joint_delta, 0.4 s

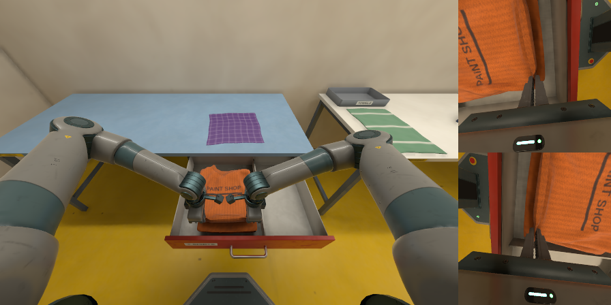R joints 78 27 -112 126 -117 75 15, 402 -86 754, 0 0 -100, 100 0 0, 5. L joints 84 28 -121 128 63 -68 17, 401 115 754, 0 0 -100, -100 0 0, 5. Torso joints 696. Base. Head 0 45. Camera 137 0 1424, 71 0 -71, 0 -100 0

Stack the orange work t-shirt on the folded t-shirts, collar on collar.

R495500497503494500503495 L494499498503493498507495 B500500500
